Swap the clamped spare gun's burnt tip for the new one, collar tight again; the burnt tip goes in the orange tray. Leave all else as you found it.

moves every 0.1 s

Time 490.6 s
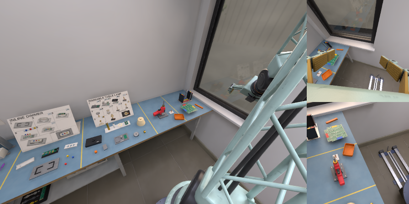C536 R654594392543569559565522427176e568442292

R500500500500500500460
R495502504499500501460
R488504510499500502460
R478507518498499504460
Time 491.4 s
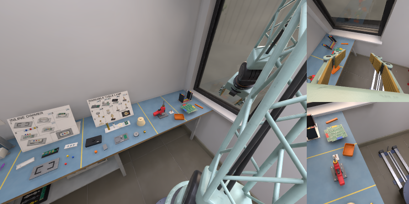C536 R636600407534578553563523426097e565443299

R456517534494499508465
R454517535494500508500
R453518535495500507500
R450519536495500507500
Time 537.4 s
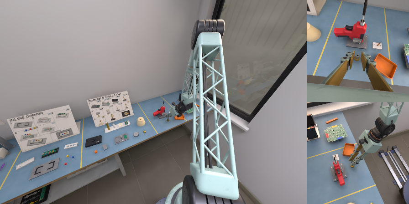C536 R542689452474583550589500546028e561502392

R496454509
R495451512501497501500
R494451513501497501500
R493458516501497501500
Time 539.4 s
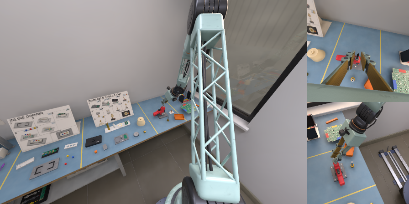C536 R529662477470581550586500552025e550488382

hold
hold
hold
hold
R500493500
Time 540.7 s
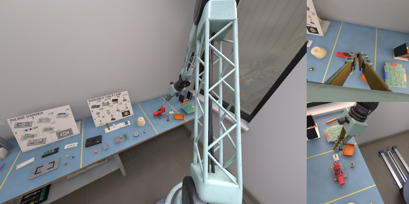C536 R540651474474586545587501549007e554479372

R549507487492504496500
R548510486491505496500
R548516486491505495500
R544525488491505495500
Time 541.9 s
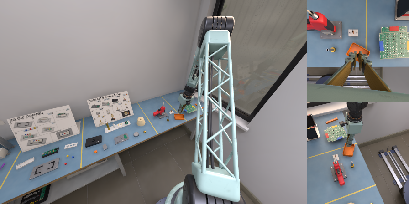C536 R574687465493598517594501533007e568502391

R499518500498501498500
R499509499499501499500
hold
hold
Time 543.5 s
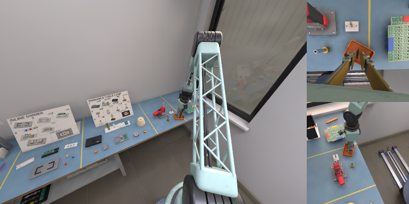C536 R574702464497599510595500532020e566514400

hold
hold
hold
R500496500501500502500
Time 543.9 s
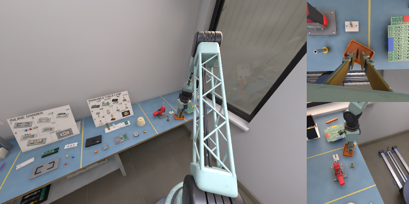C536 R574702464497599510595500532020e566514400

R500490500502500505500
R500483500504500508500
R499479501505500510500
R496479504507500510500
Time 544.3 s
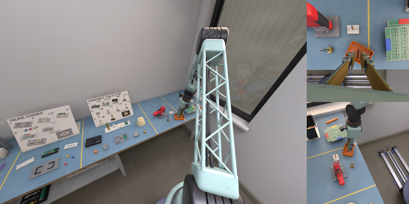C536 R574696464488598515595507532020e571510396

R493481509508499510500
R489483512509499509540
R488486515510499508540
R487488516511498507540
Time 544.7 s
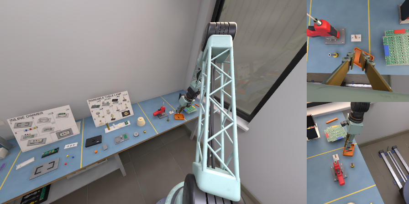C536 R571690468479595524594513533022e574506392

R487492517511498506540
R486495517511498504538
R485499518512499503500
R484501519512499501500
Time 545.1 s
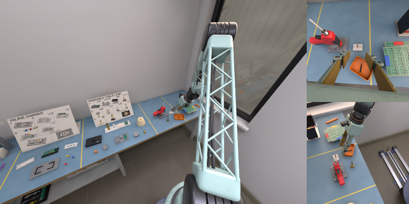C536 R564687475472588539592512538072e574506393

R485503518511499499500
R487503516510499497500
R489503513509499497500
R492501510507499497500
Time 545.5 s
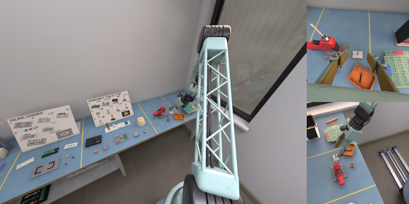C536 R559688482474583550591504541080e570509396

R495501507504500498500
R497501504502500498500
R498501502502500499500
hold
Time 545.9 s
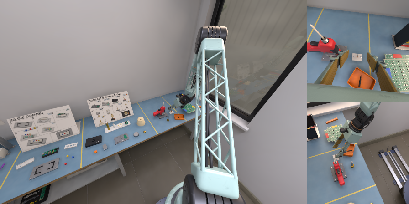C536 R557688484476581553591500541080e568510397

hold
hold
R499507503500500500460
R498515505500500500460
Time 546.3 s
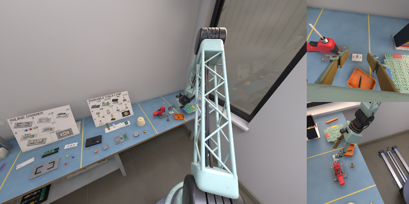C536 R557689484476581553591500541080e568511397

R497521507500500500460
R498520506500500500460
R498516504500500500461
R499514503
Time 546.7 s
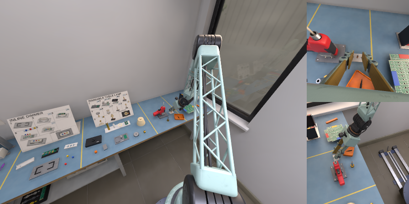C536 R556698487476581553591501541029e568518402

R500511502
R500510500
R500507500
hold
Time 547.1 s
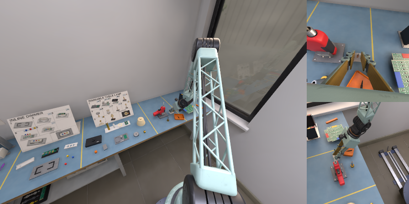C536 R556702487476581553591500541026e569521404

hold
R500500500500500500474
hold
hold
hold
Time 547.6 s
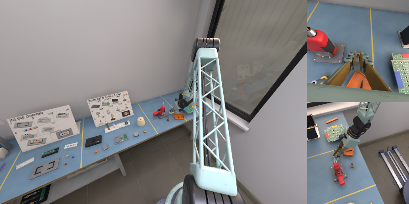C536 R556702487476581553591500541008e569521404

hold
hold
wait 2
R500496500
R500492500
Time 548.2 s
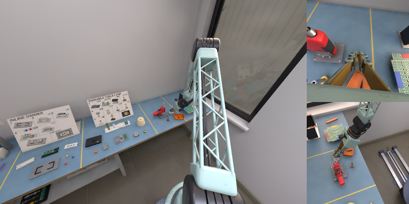C536 R556701487476581553591500541007e568521403

R500490499
R500489499
R500481500500499500500
R500469500
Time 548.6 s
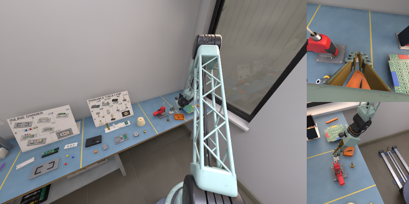C536 R556696487476581553591500541007e568517401

R500457500500498500500
R500450500500497500500
R500445499499496500500
R498444499499496501500
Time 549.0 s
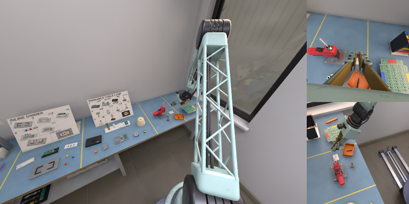C536 R556676487475581553590499544007e567501391

R493445498499497501500
R486448495499497501500
R473456490499496500500
R462466486500496500500
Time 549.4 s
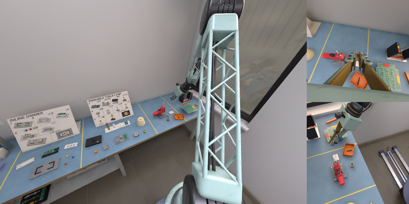C536 R550654485472581551588500548007e562486379

R455480485500497500500
R455492485500497501500
R463502487
R473507490499498501500
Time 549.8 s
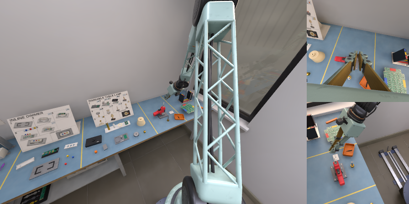C536 R533649479471581551586499551007e551480374

R485509494
R493511497
R498508499500499501500
R500505500
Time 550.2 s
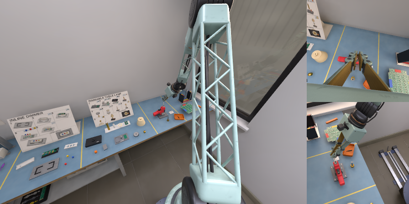C536 R529653477470581550586500552007e549482376

hold
hold
hold
hold
R500501500
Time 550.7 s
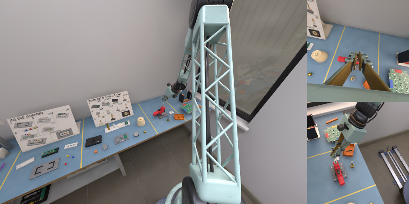C536 R529653477470581550585500552007e550482376

R500503500
R500505500
R499505500
R500505500
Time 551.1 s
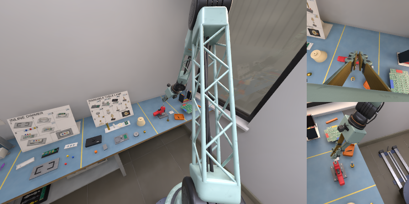C536 R529655477469581550585500552007e550483377

R500506500
R500506500
R500506500
R500505500
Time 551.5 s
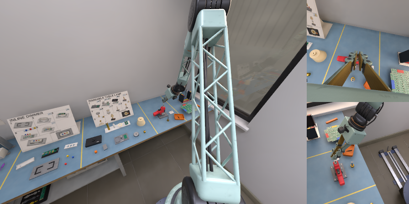C536 R529657477469581550585500552007e550485379

R500505500
R500505500
R500505500
R500506500
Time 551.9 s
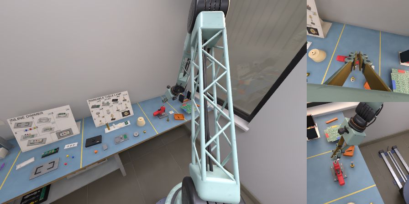C536 R529660477469581550585500552007e550486380

R500506500
R500506500
R500505500
R500504500
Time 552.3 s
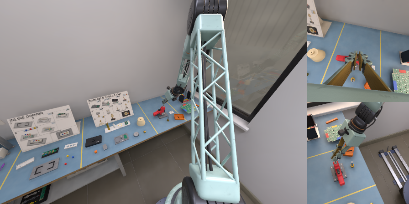C536 R529662477469581550585500552007e550488382

hold
hold
hold
R500501500500500500521
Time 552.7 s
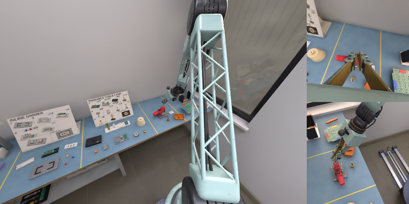C536 R529662477469581550585500552007e550488382

hold
hold
hold
hold
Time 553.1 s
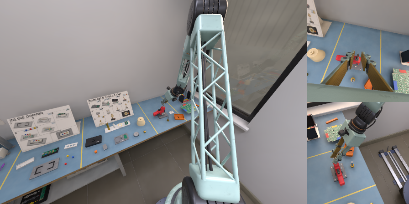C536 R529662477469581550586500552028e550488382

hold
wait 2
R503500496
R506499491
R509497485
